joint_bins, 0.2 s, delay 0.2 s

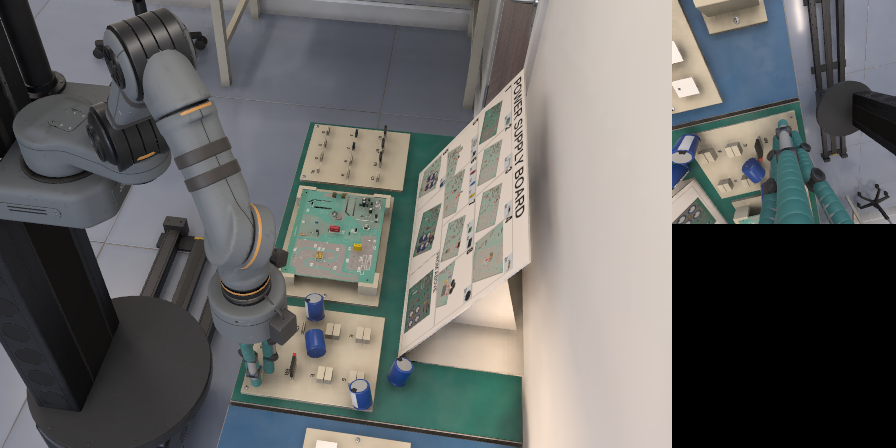R joints 16 30 30 108 -13 49 0, 454 -302 835, 0 0 -100, -87 -50 0, 17. Torso joints 670. Base. Camera 655 -861 1775, -10 67 -73, 99 15 0

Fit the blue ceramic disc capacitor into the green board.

128 128 128 128 128 128 128 0 128 128 128 128
